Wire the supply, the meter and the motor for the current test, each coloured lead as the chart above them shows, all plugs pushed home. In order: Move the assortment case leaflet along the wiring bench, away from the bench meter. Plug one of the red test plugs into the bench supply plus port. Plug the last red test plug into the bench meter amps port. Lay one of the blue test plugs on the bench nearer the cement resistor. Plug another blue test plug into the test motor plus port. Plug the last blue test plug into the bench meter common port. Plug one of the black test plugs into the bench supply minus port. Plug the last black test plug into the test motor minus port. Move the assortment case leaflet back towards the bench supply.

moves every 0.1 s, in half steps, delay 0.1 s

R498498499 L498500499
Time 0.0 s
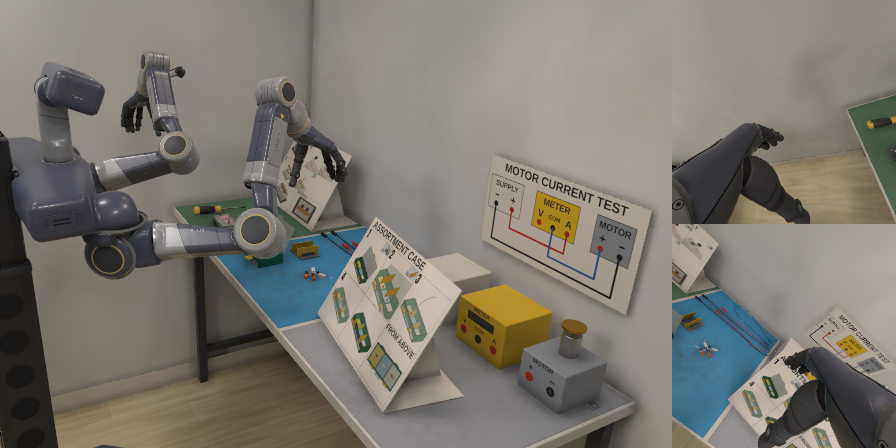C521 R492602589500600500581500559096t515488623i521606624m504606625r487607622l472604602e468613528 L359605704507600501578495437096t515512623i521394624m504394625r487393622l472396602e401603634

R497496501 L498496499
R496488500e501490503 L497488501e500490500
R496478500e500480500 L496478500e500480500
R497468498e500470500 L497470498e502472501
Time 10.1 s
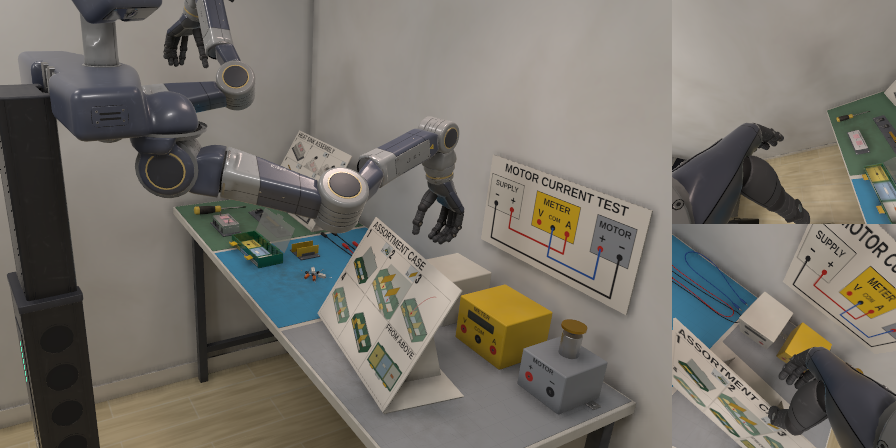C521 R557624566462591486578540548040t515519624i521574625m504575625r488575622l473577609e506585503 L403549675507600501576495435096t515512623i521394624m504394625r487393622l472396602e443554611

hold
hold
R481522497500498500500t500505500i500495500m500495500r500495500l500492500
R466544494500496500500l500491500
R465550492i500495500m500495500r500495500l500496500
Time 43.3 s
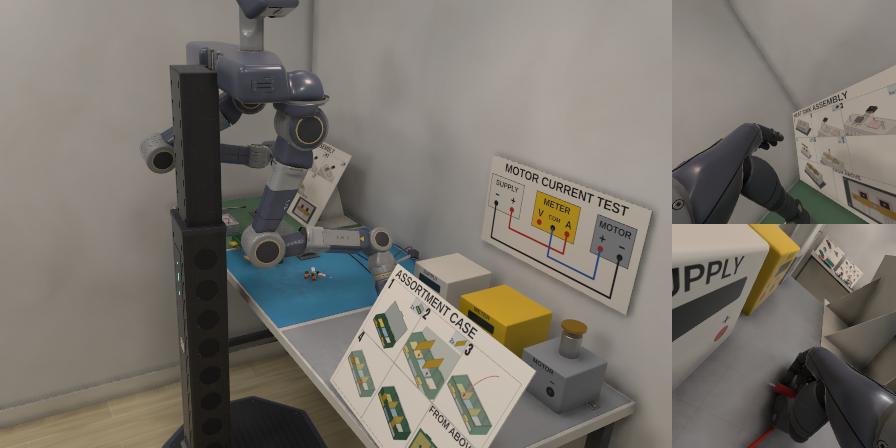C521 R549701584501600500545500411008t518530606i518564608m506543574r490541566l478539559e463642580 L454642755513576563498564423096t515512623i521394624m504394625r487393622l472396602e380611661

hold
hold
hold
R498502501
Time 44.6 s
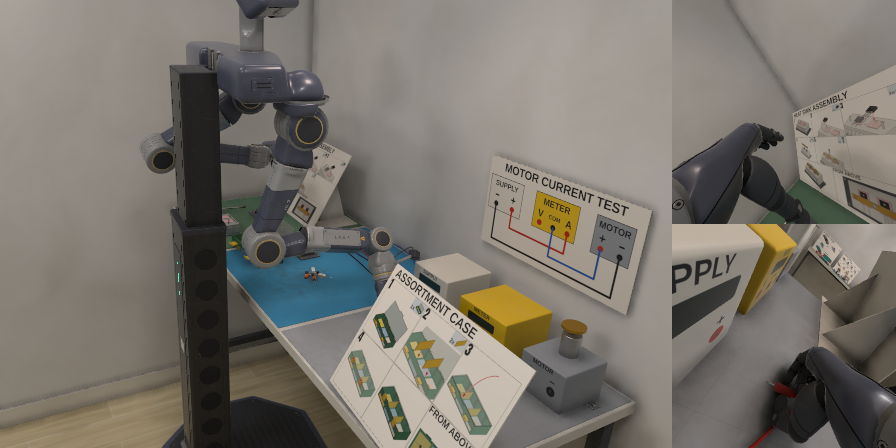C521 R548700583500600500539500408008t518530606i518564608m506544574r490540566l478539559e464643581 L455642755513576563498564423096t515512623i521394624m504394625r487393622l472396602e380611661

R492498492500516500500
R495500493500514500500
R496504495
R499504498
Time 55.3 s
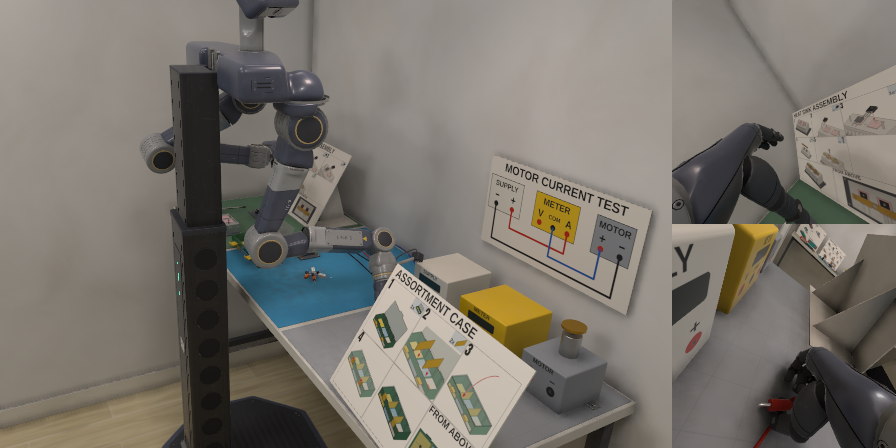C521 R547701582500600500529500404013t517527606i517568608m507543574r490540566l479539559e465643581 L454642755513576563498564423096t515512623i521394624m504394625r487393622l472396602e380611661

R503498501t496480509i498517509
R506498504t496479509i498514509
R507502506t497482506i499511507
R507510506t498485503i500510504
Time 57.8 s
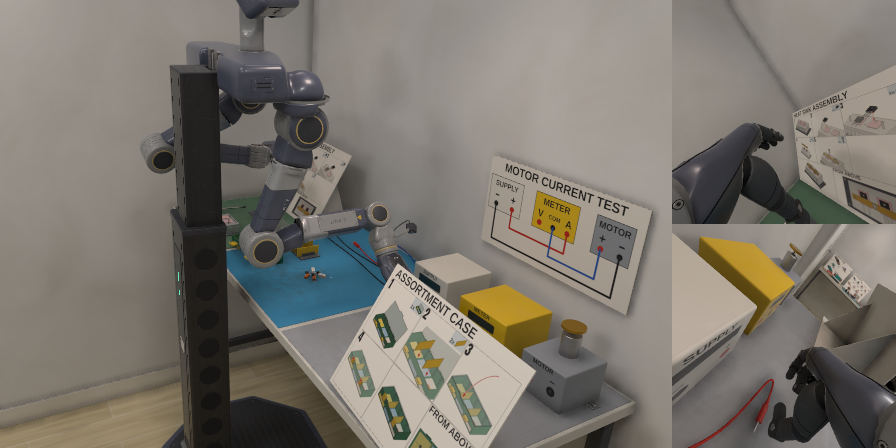C521 R549683586500600499565500424019t517523606i517570608m507543574r490540566l479539559e457640577 L454642755513576563498564423096t515512623i521394624m504394625r487393622l472396602e380611661

R494502502502432499500i500498500
R495502504500432500500t500503500
R495504504500432500500t500504500e472470449
R494504502502432499500t500501500i500498500
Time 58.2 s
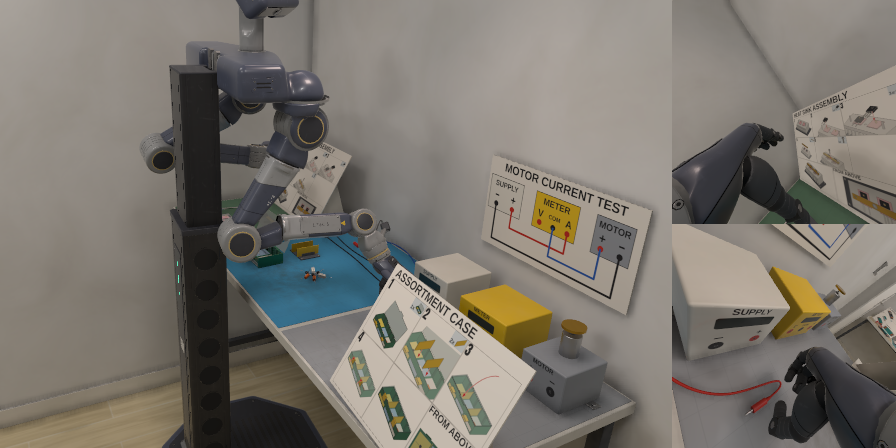C521 R548684587499600500595501468015t517524606i517567608m507543574r490540566l479539559e448633568 L454642755513576563498564423096t515512623i521394624m504394625r487393622l472396602e380611661

R494506500502432499500t500504499i501495498m500500498r500501498l500500499
R496506502500432500500t500501500i500499500m499500500r500501500l500500501
R498506501500434500500i500502500l500500501e530460402
R498508501502440499500m500500501r500500501
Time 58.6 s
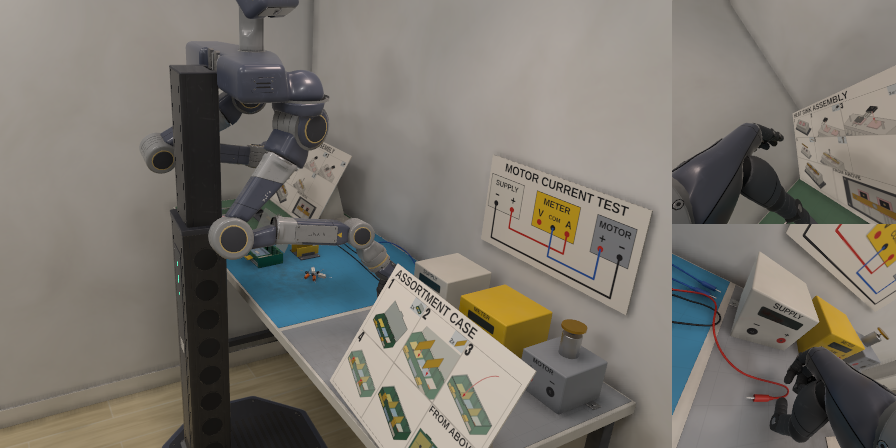C521 R547685588499600500598501520011t517528606i518564607m506543573r490541565l479539559e451626550 L454642755513576563498564423096t515512623i521394624m504394625r487393622l472396602e380611661

R500506500502452499500
R500504500500466500500
R499502503500482500500
hold
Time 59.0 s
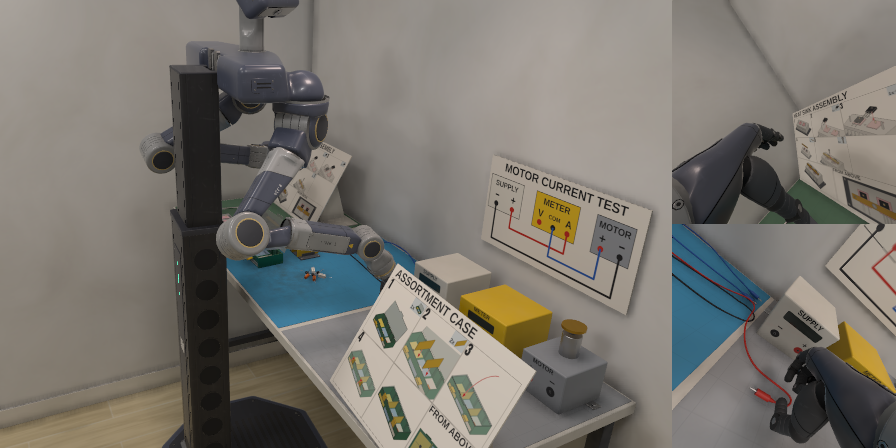C521 R547686587499600500586501551013t517527606i518567607m506543574r490541566l479539560e460618537 L455642755513576563498564423096t515512623i521394624m504394625r487393622l472396602e380611661

hold
R498500501
R498504501
R498522501500502500500
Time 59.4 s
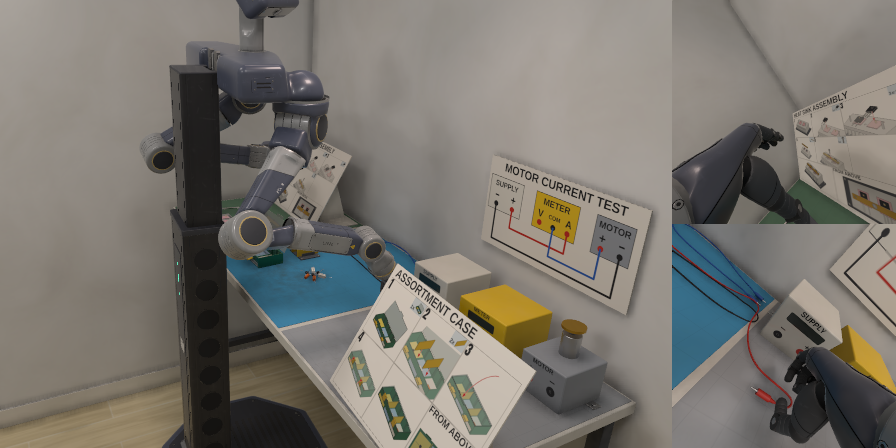C521 R547686588500600500586500551013t517527606i518567607m506543574r490541566l479539560e460618537 L454642755513576563498564423096t515512623i521394624m504394625r487393622l472396602e380611661

R499542503499504498500
R499546503501504497500
R499540503502504499500
R498530501
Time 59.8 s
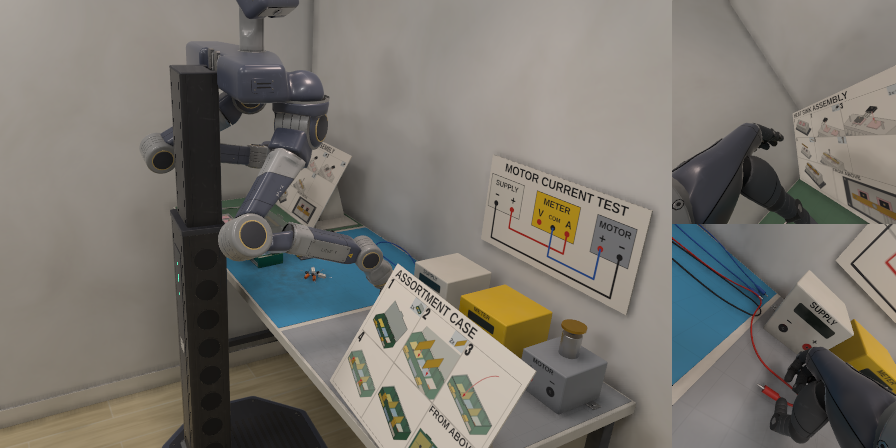C521 R547695588500600500587499549013t517527606i518567607m506543574r490541566l479539560e459622540 L454642755513576563498564423096t515512623i521394624m504394625r487393622l472396602e380611661

R498522501
R498518501
R500514500
R500512500
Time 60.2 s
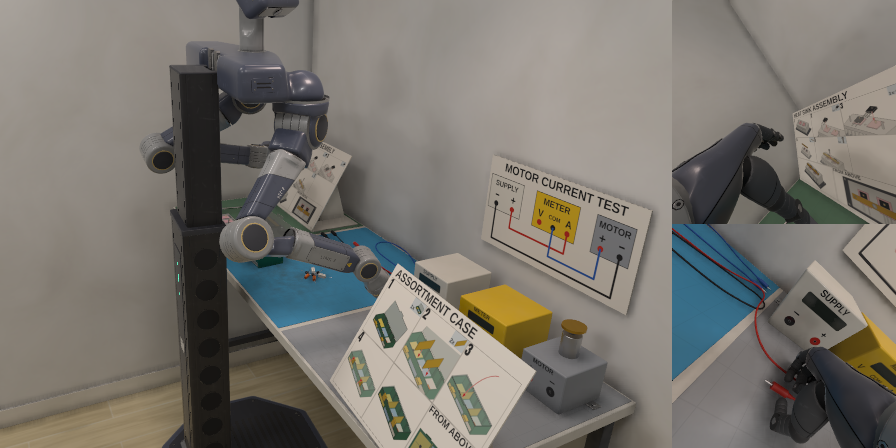C521 R547700588500600501587499548013t517527606i518567607m506543574r490541566l479539560e460623541 L454642755513576563498564423096t515512623i521394624m504394625r487393622l472396602e380611661

R500508500
R500504500
hold
Rt501500500i500500501
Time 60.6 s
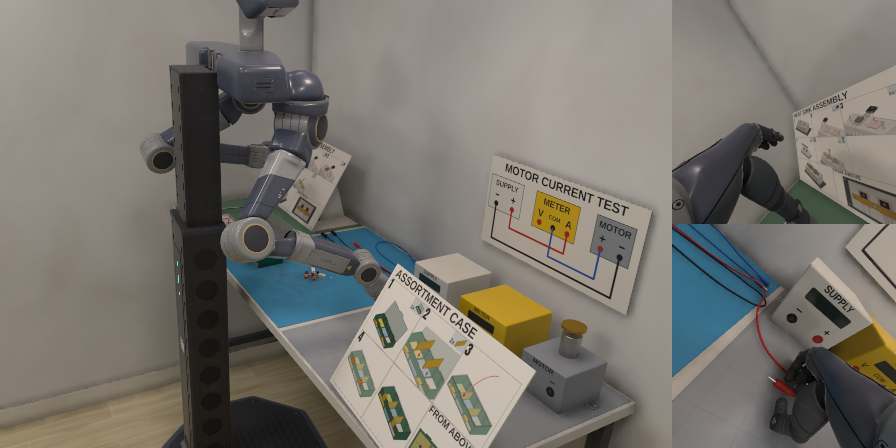C521 R547701588501600501587499548013t517527606i518566607m506543574r490541566l479539560e460623541 L454642755513576563498564423096t515512623i521394624m504394625r487393622l472396602e380611661

hold
Rt501504500i500497501
Rt500505500i500496500
Ri500495500
Ri501495500
Rt500502500i501495500
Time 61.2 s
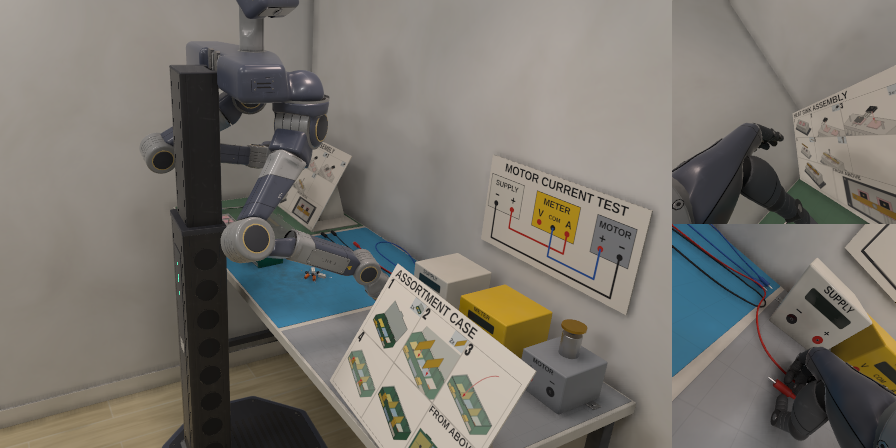C521 R547701588501600501587499548006t517532606i518563608m506543574r490541566l479539560e460623541 L454642755513576563498564423096t515512623i521394624m504394625r487393622l472396602e380611661

Ri500495500
Rt500502500i500495500
Rt500503500i500495500
Rt500503500i501495500
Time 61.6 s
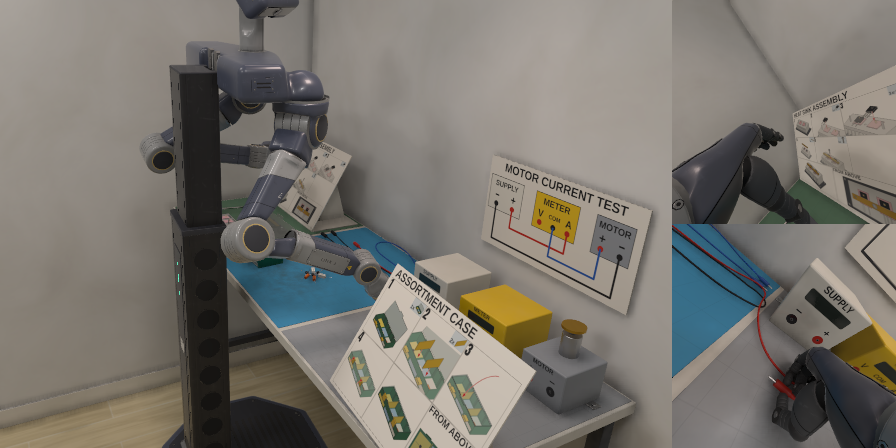C521 R547701588501600501587499548002t517534606i518559608m506543574r490541566l479539560e460623541 L454642755513576563498564423096t515512623i521394624m504394625r487393622l472396602e380611661

Rt501503498i501496498l500500499
Rt502512493i503488493m500500497r500500497l500500497
Rt503520488i504481487l501500497
Rt503520487i503480486m500500497r500500497
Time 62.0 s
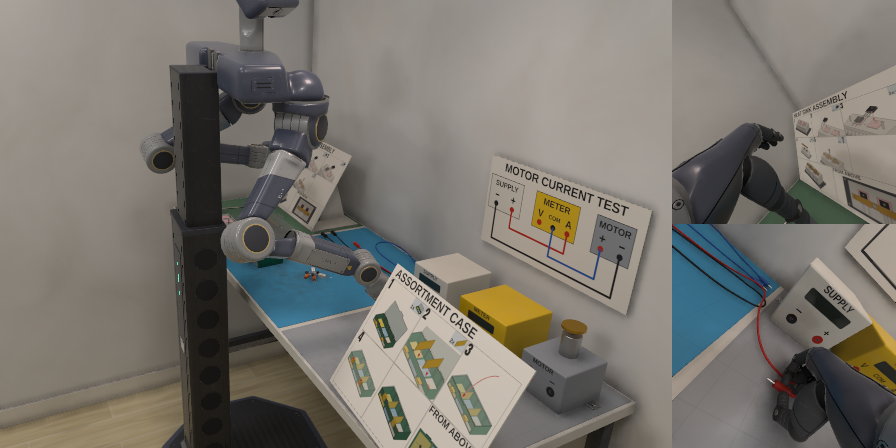C521 R547701588501600501588499548000t517536605i522556607m506543572r490541564l479539558e460623541 L454642755513576563498564423096t515512623i521394624m504394625r487393622l472396602e380611661

Ri500481487m500500497r500500497l501501497
Rt504519489i503481487m500500497
Rm500500497r500500497l500500498
Ri504480487m500500497r500500497l500500498
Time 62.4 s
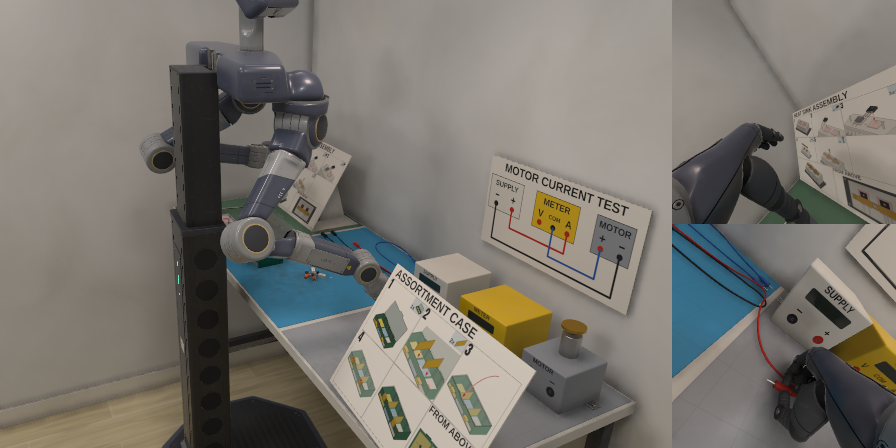C521 R547701588501600501587499549000t517537605i519556607m506544568r490540561l479540555e460623541 L454642755513576563498564423096t515512623i521394624m504394625r487393622l472396602e380611661

R499498498
R501474497498504501500t503520488m500500497r500501497l500501498
R501452497498512501500e475500513
R499456498501534502500
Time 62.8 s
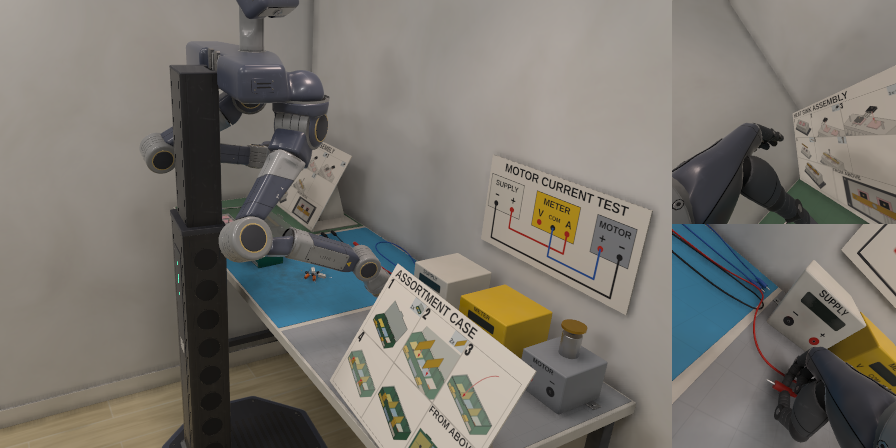C521 R547695588501600500589499545000t516537605i518556608m507544565r490541557l479541552e457623542 L455642755513576563498564423096t515512623i521394624m504394625r487393622l472396602e380611661

R499470498501554502500i505480485m500501498r499501499l500501499
R504476498500564500500
R506478498500566500500
R507480495501566502500r500501499
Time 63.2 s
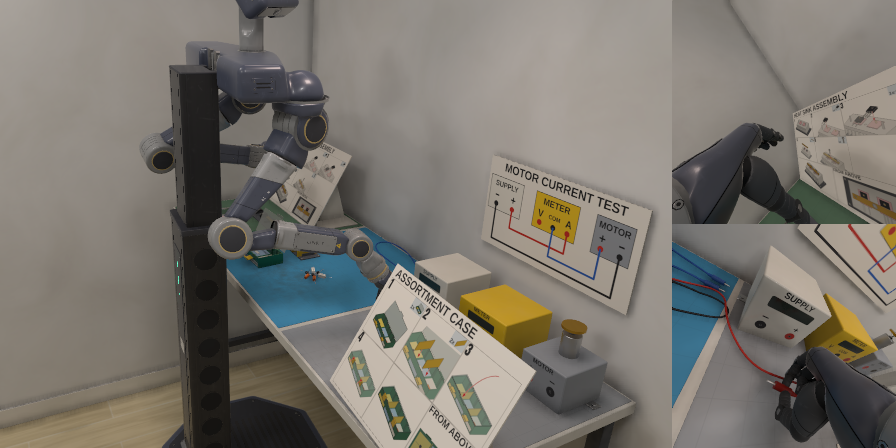C521 R547690587500600501600500500000t516537605i518556608m507545563r490542557l478541551e446631565 L454642755513576563498564423096t515512623i521394624m504394625r487393622l472396602e380611661

R507484491503566501500
R508490488502564499500e513520547
R507496486500564500500e524522536
R506506489500566500500e533524532
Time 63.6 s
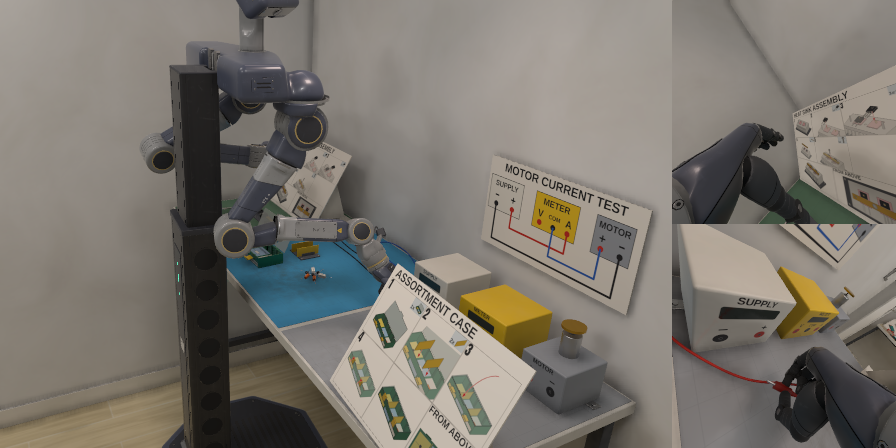C521 R549687585501600502588500452000t516537605i518556608m507545563r490543556l478542551e448636577 L454642755513576563498564423096t515512623i521394624m504394625r487393622l472396602e380611661

R504516494500566500500
R503520497502562499500
R503520497502556499500
R501516497500544500500
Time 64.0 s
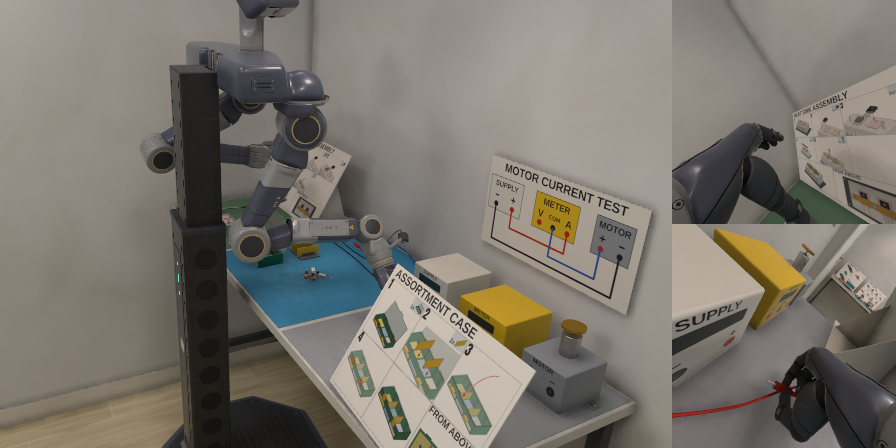C521 R550691584503600502555500417000t516537605i518556608m507545563r490543556l478542551e457641582 L455642755513576563498564423096t515512623i521394624m504394625r487393622l472396602e380611661

R499512498500532500500
R500508500500518500500
R500502500
hold
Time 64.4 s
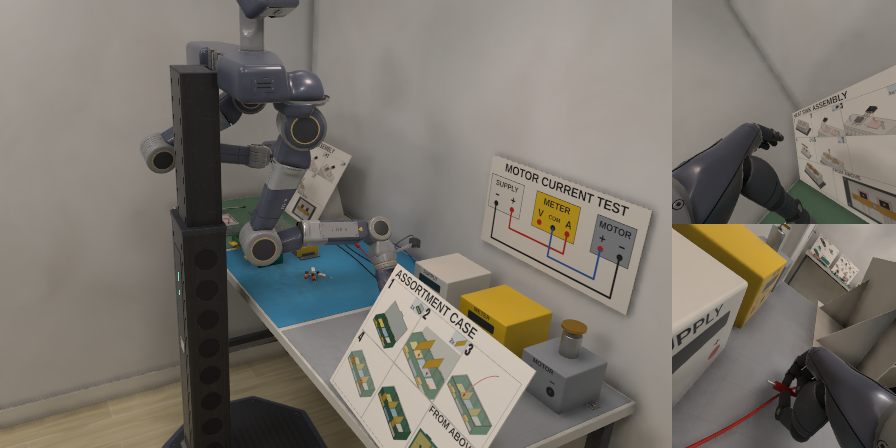C521 R550693584504600501542500409000t516537605i518556608m507545563r490543556l478542551e461642583 L455642755513576563498564423096t515512623i521394624m504394625r487393622l472396602e380611661

hold
R521500513
R543500525502500499500
R552500530
R552498530
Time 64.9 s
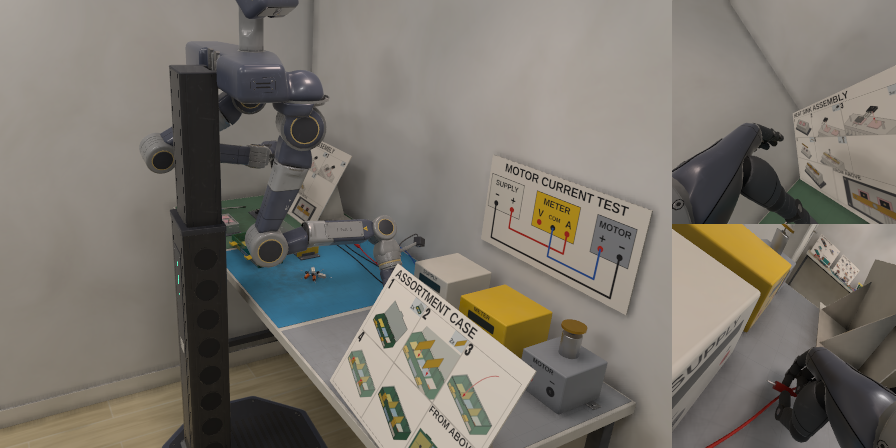C521 R556693587504600502542500409000t516537605i518556608m507545563r490543556l478542551e470644585 L454642755513576563498564423096t515512623i521394624m504394625r487393622l472396602e380611661

R540498522500502500500
R526498515
R517500510
R512500508
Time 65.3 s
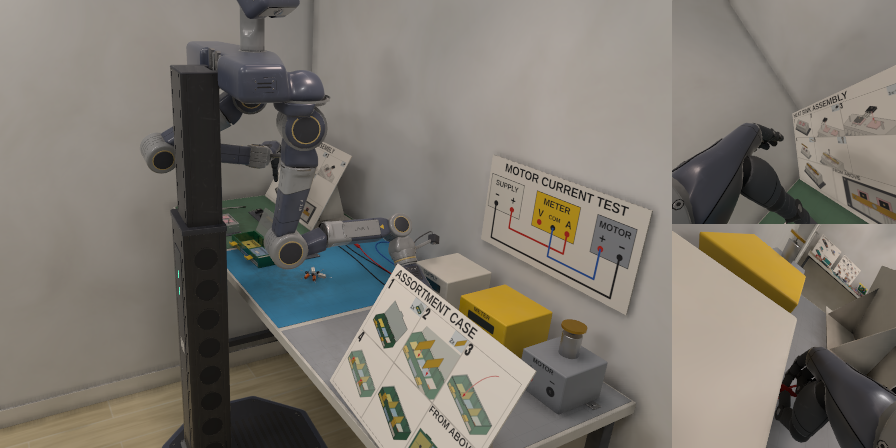C521 R564693592504600502541500409000t516537605i518556608m507545563r490543556l478542551e478646587 L455642755513577563498564423096t515512623i521394624m504394625r487393622l472396602e380611661

R506500504
R503498501
hold
hold
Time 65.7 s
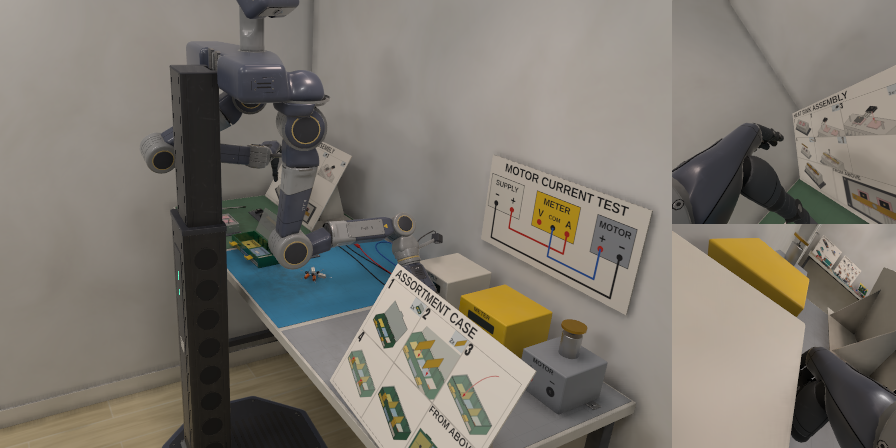C521 R566693593504600502541500409000t516537605i518556608m507545563r490543556l478542551e479646587 L455642755513576563498564423096t515512623i521394624m504394625r487393622l472396602e380611661

R502500499
R504500500
R505498502
R505498502
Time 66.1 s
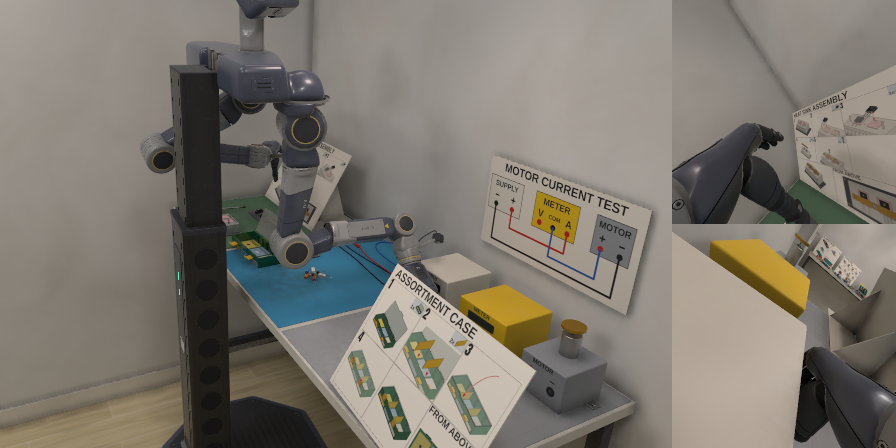C521 R566693593504600502541500409000t516537605i518556608m507545563r490543556l478542551e480646588 L455642755513576563498564423096t515512623i521394624m504394625r487393622l472396602e380611661

R506500504
R503500503
hold
hold
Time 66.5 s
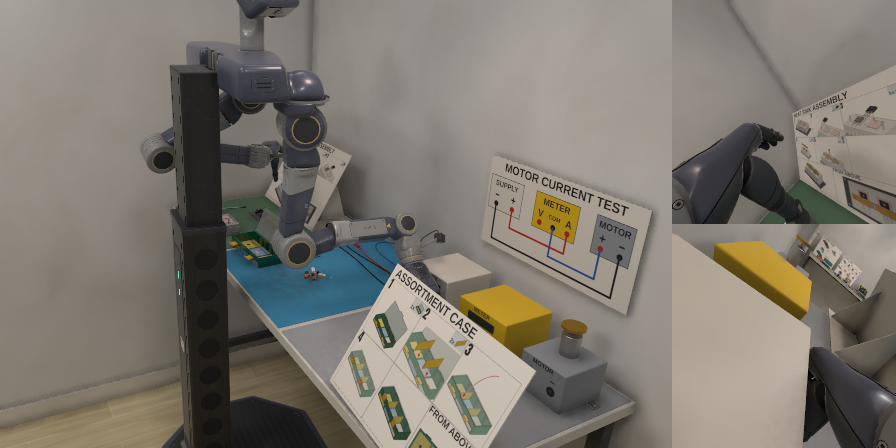C521 R567693594504600502541500409000t516537605i518556608m507545563r490543556l478542551e481646588 L455642755513576563498564423096t515512623i521394624m504394625r487393622l472396602e380611661

R503500503
R507498506
R509498507
R510498509
R511498511
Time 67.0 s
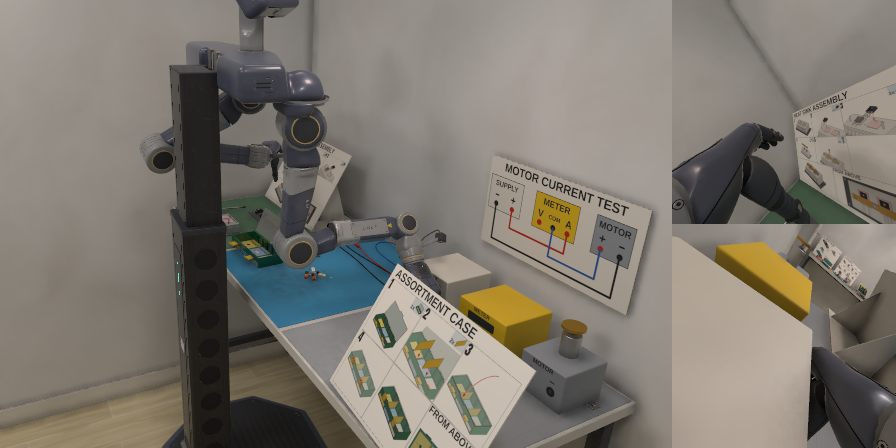C521 R568692594504600502540500409000t515537605i518557608m507545563r490543556l478542551e483646588 L454642755513576563498564423096t515512623i521394624m504394625r487393622l472396602e380611661

R508500509
R510498509
R513498510
R514498512
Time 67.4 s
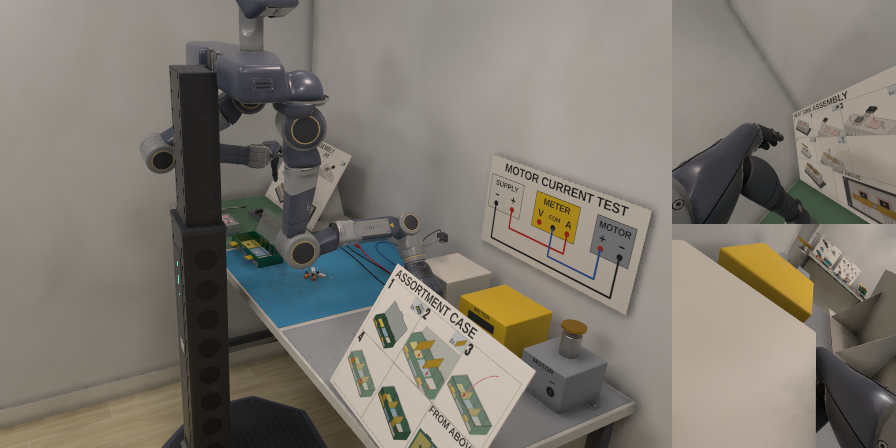C521 R569692595504600502540500408000t514538605i518557608m507545563r490543556l478542551e484646589 L454642755513576563498564423096t515512623i521394624m504394625r487393622l472396602e380611661

hold
R513498514
R513496516
R515496515
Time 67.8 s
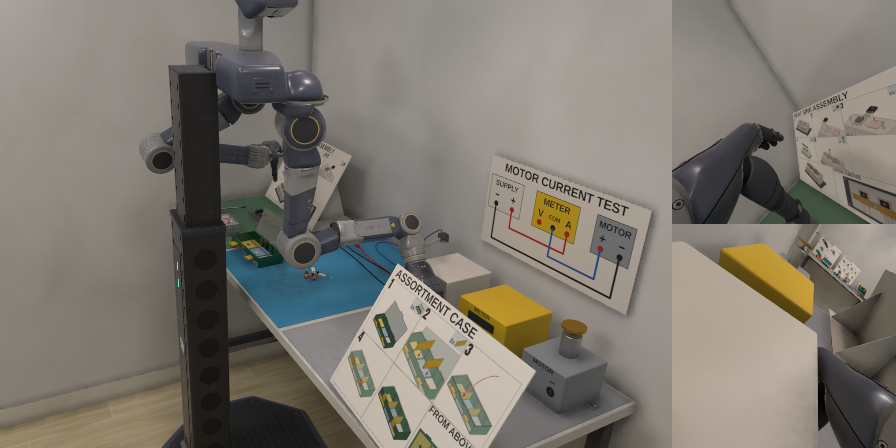C521 R570692595503600502540500408000t514538605i518557608m507545563r490543556l478542551e485646589 L454642755513576563498564423096t515512623i521394624m504394625r487393622l472396602e380611661

R515498515
hold
R514498513t507519488
hold
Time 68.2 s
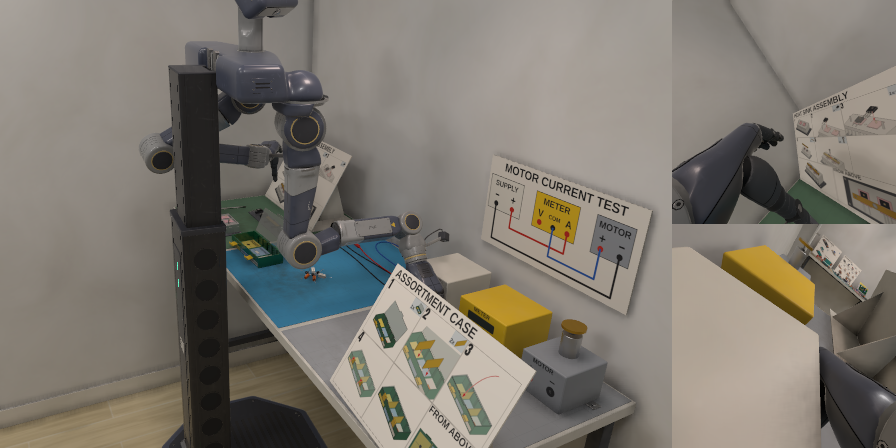C521 R570692596504600502540500408000t514538605i518557608m507545563r490543556l478542551e485646589 L454642755513576563498564423096t515512623i521394624m504394625r487393622l472396602e380611661

hold
R508498509t503510495i503488494
R500498504t499500500i500499500
R500498504t499498500i498501500
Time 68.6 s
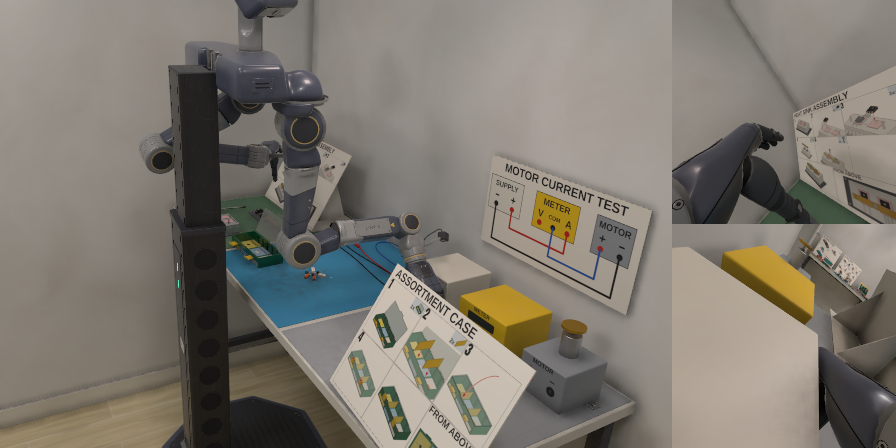C521 R570692595505600502540500409000t515537605i523557609m507545563r490543556l478542551e484646589 L454642755513576563498564423096t515512623i521394624m504394625r487393622l472396602e380611661

R500500504t499497500i496502499
Rt500496501i499502499
R496498502t501492501i499508499m500499503r500499502l500499502
R496490502t502490502i498508499m500499506r500497503l500499504
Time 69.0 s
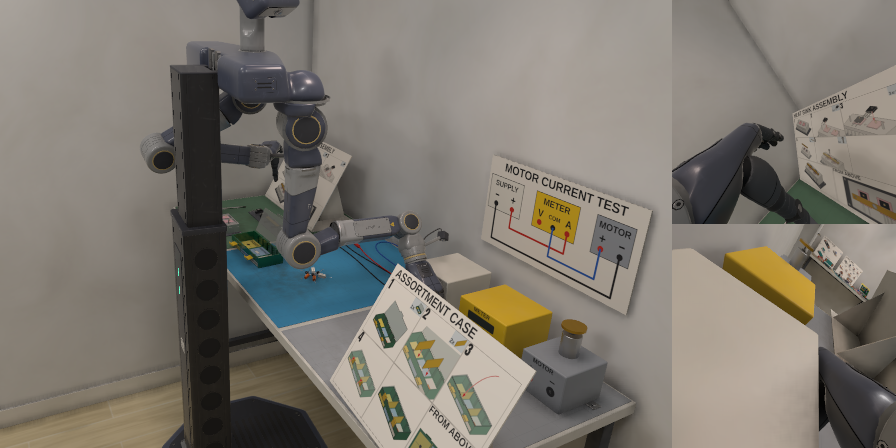C521 R570692596505600503541500409006t514532606i518562608m507544563r490542556l478541552e484646589 L454642755513576563498564423096t515512623i521394624m504394625r487393622l472396602e380611661

R496480500t504490502i499506499m500500506r500498506l500499503
R494464496t504493500i500501500m500500506r500499504l501499505
R488452492m500500505
R482446488t500503499i500499500m500500504r500500502l501499504
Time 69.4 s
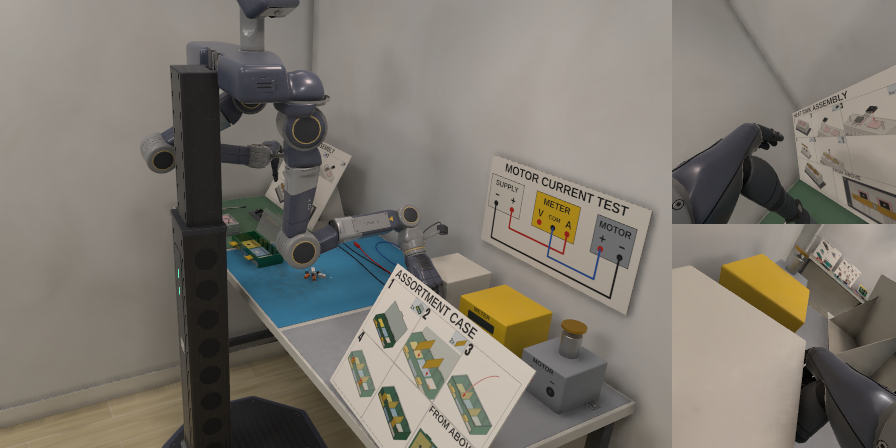C521 R568685595504600502541500409018t518522607i517567608m507544571r490540562l479540557e483646589 L455642755513577563498564423096t515512623i521394624m504394625r487393622l472396602e380611661

R476444484t499505500r500500502l500500502
R477452486r500500502
R480464489m500500501r500500502l500500501
R489480494r500500502
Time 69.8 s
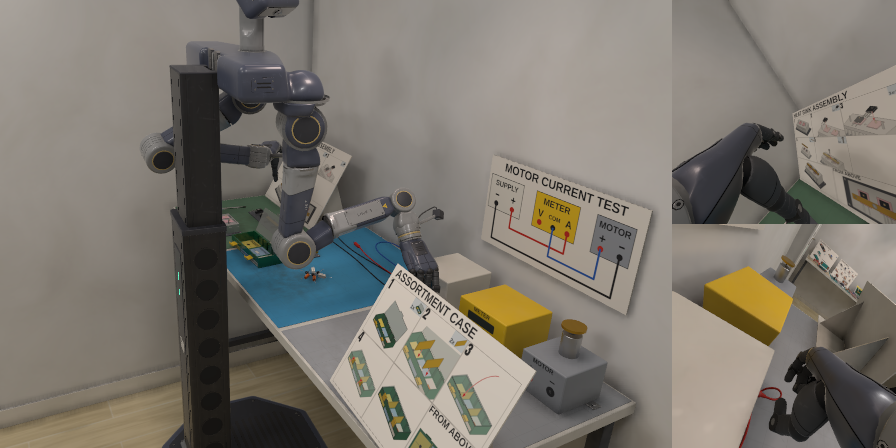C521 R564674592504600502541500409013t517527607i517567608m507544574r490540564l478539559e480646588 L454642755513576563498564423096t515512623i521394624m504394625r487393622l472396602e380611661

hold
hold
hold
R505466502501500491500
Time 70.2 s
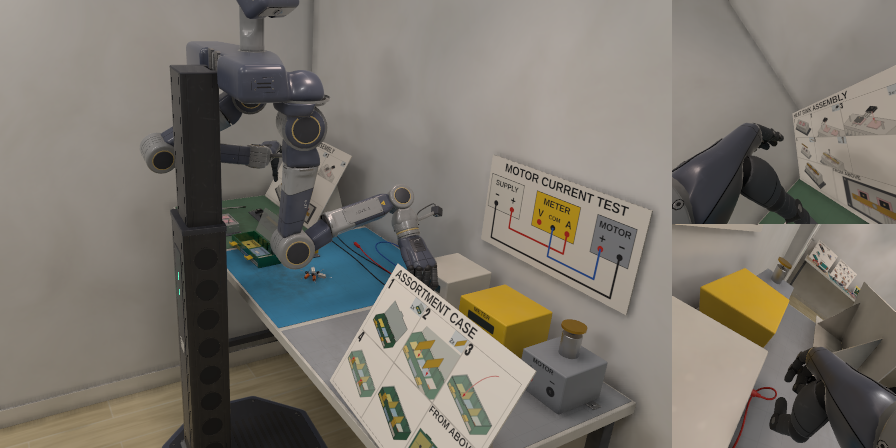C521 R563673592504600502541500409013t517527607i517567608m507544574r490540566l478539560e480646588 L455642755513576563498564423096t515512623i521394624m504394625r487393622l472396602e380611661

R511428506500498480500
R511402517499492472500
R512394528500488470500
R516406554502478473500
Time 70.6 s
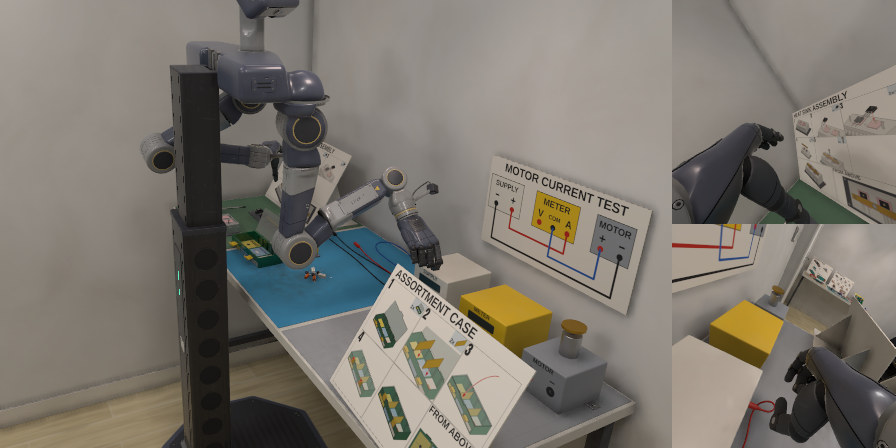C521 R567654596523597503545492411013t517527607i517567608m507544574r490540566l478539560e482646588 L455642755513576563498564423096t515512623i521394624m504394625r487393622l472396602e380611661

R520426583500466478500
R519448603500460485500
R515468613500456489500
R509480618499456492500
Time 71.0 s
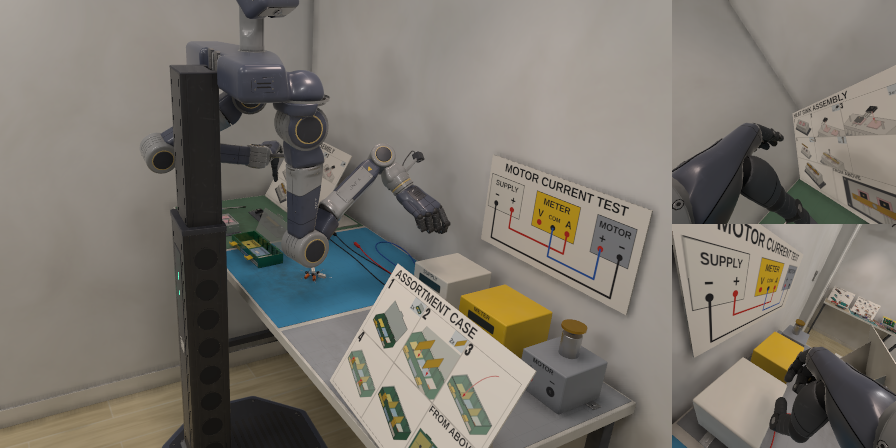C521 R571641618533594511567485428013t517527607i517567608m507544574r490540566l478539560e490646591 L455642755513576563498564423096t515512623i521394624m504394625r487393622l472396602e380611661

R503488620498456496500
R494492620497456497500
R485494619497456497500
R478496618497458497500
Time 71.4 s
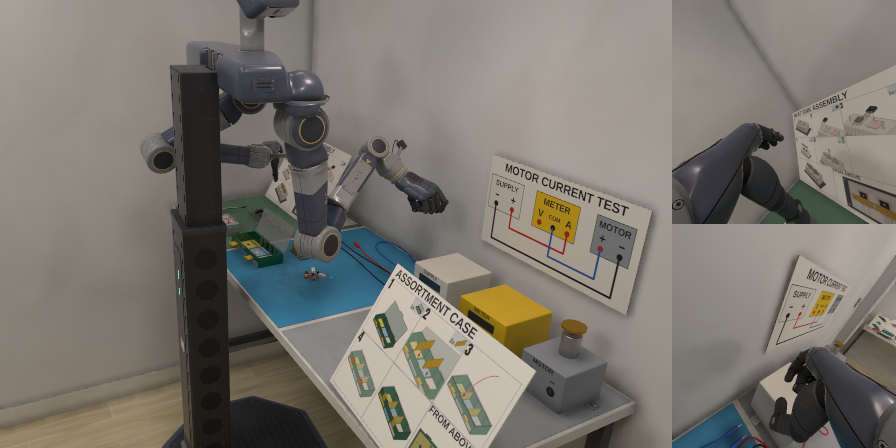C521 R570639646530593519587481455013t517527607i517567608m507544574r490540566l478539560e497644596 L455642755513577563498564423096t515512623i521394624m504394625r487393622l472396602e380611661

R471500616497460497500
R464502615497460499500
R456504612497460499500
R448506609497462499500
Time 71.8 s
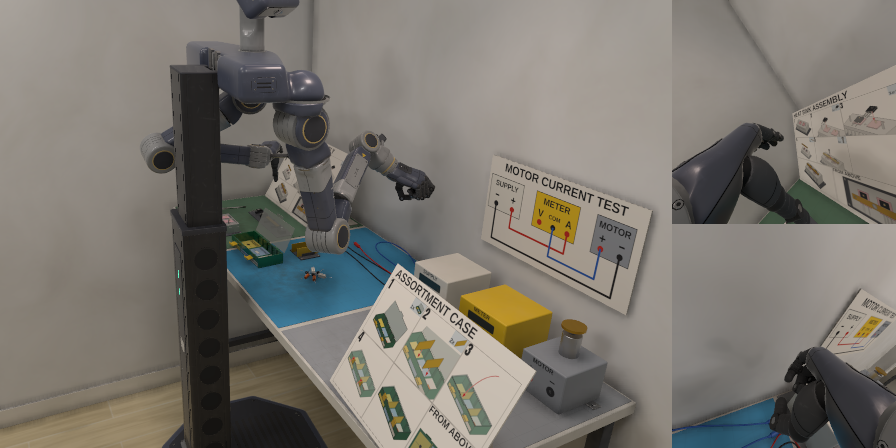C521 R563640672525594524596479484013t517527607i517567608m507544574r490540566l478539560e503642602 L455642756513577563498564423096t515512623i521394624m504394625r487393622l472396602e380611661

R443508607497462499500
R439512602496462500500e522486532
R435516599496464500500
R431524594494466500500
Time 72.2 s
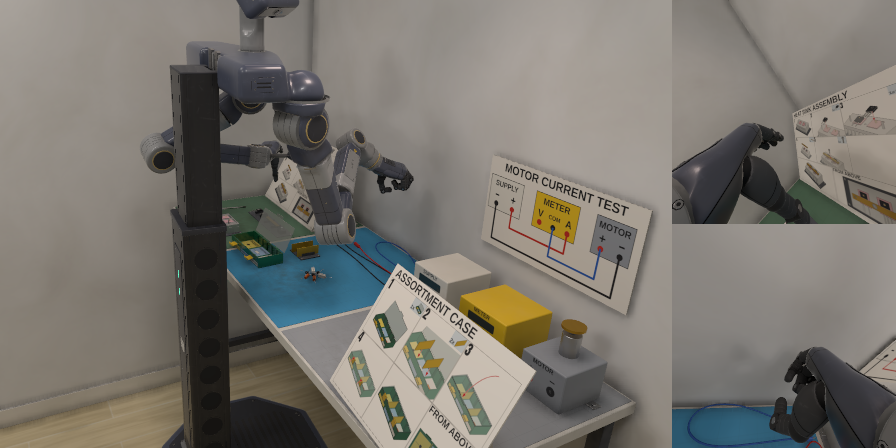C521 R549643696518595527597478513013t517527607i517567608m507544574r490540566l478539560e507639610 L455642756513577563498564423096t515512623i521394624m504394625r487393622l472396602e380611661

R426534588492466501500
R428548580491468504500
R432566570487472505500
R446586551483478507500
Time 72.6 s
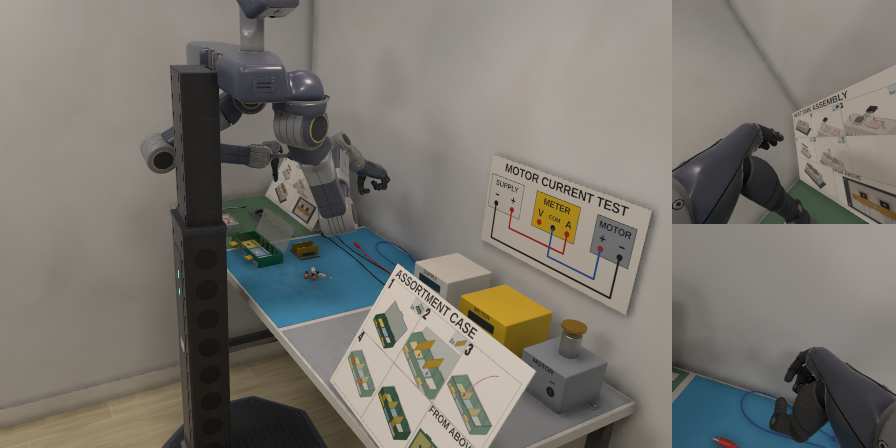C521 R533654715510597521591483537013t517527607i517567608m507544574r490540566l479539560e507636619 L455642756513577563498564423096t515512623i521394624m504394625r487393622l472396602e380611661

R462604529480486509500
R477610507480492509500
R489606494482498508500
R496586486483500507500
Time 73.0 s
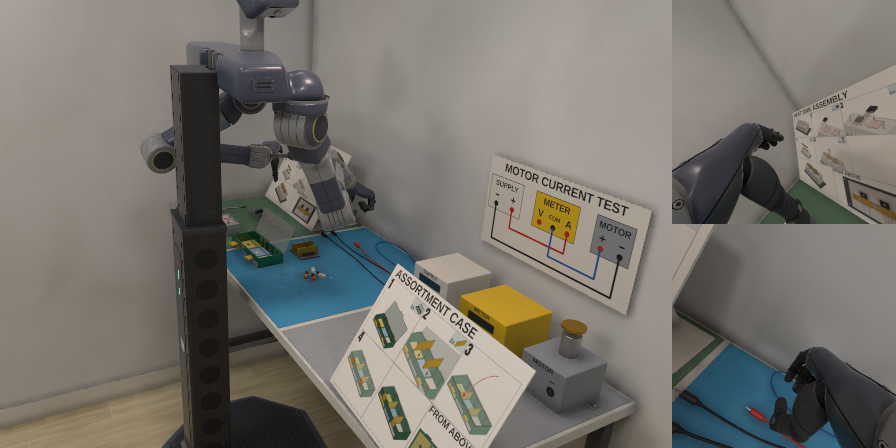C521 R527678718503600506589495545013t517527607i517567608m507544574r490540566l479539560e505634623 L455642756513577563498564423096t515512623i521394624m504394625r487393622l472396602e380611661

R498560486489500505500
R498530490494500502500
hold
R500498496
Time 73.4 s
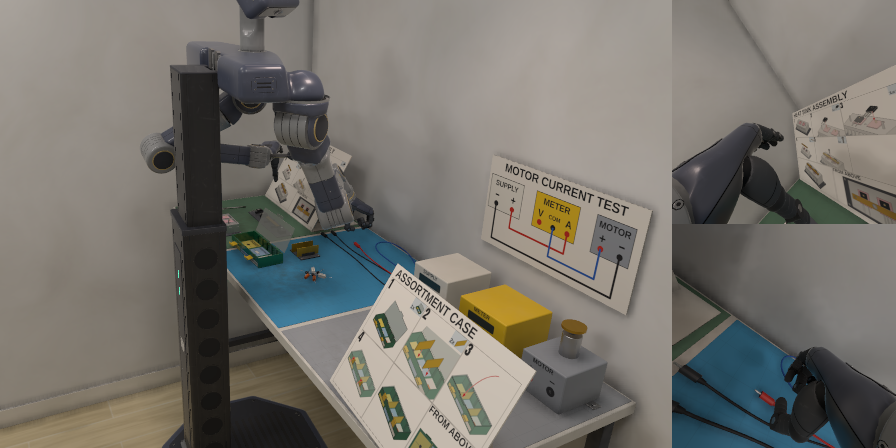C521 R526686716500600500589500546013t517527607i517567608m507544574r490540566l479539560e505634624 L455642756513577563498564423096t515512623i521394624m504394625r487393622l472396602e380611661

hold
hold
hold
R498498496
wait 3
R500520496500504500500
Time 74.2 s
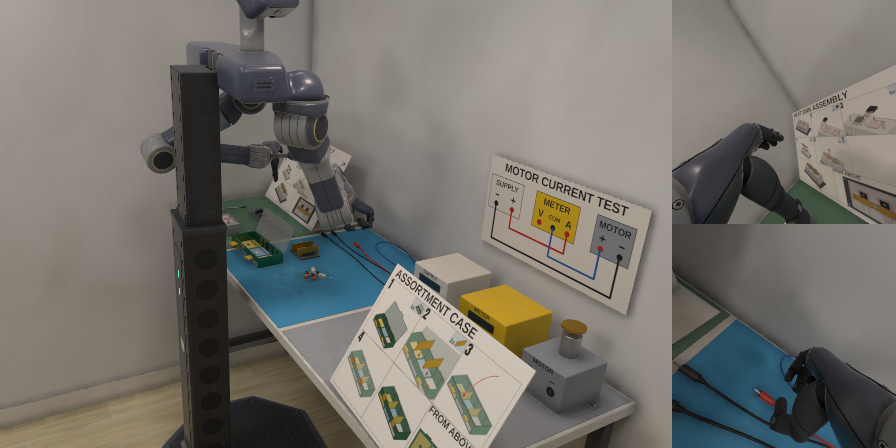C521 R526686716500600500589500546013t517527607i517567608m507544574r490540566l479539560e505634624 L455642756513577563498564423096t515512623i521394624m504394625r487393622l472396602e380611661

R501542493500508500500
R501546491501508502500
R501540493501506502500
R500530496
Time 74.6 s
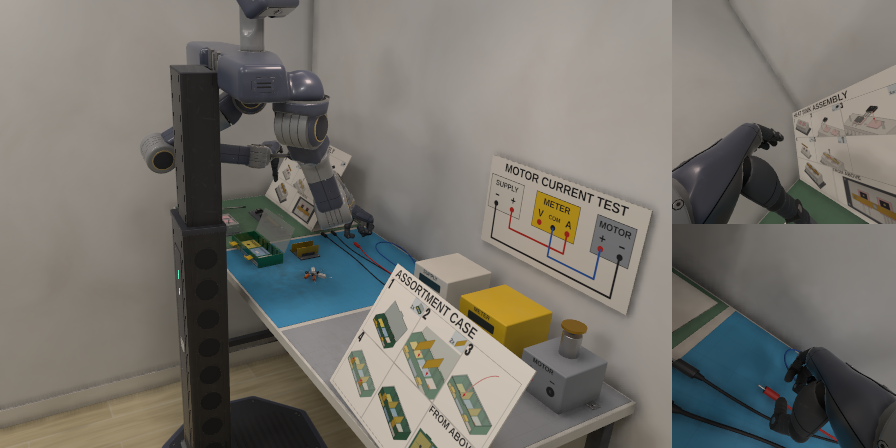C521 R527694715500600500591500541013t517527607i517567608m507544574r490540566l479539560e504634625 L455642756513577563498564423096t515512623i521394624m504394625r487393622l472396602e380611661

R499520498
R498516496
R501514497
R501512497
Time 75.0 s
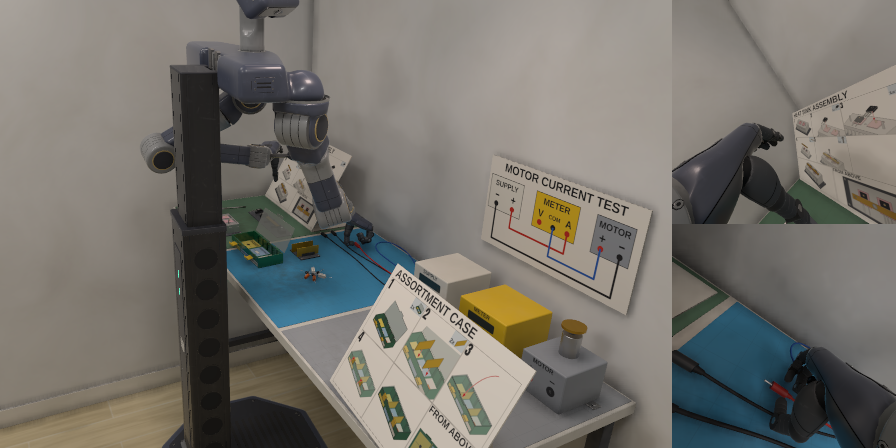C521 R527699715500600500591500541013t517527607i517567608m507544574r490540566l479539560e503634625 L455642756513577563498564423096t515512623i521394624m504394625r487393622l472396602e380611661

R499508498
hold
hold
Rt500504500i500496501
